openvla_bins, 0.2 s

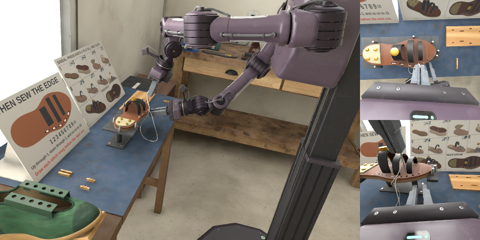R -118 -31 1299, -99 14 7, 0 -45 90, 12. L -116 -109 1225, -42 77 49, 31 -38 87, 1. Base. Camera 646, 14 -89 -44

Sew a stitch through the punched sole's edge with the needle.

122 133 115 128 128 128 29 127 131 129 128 128 128 1 128 128 128
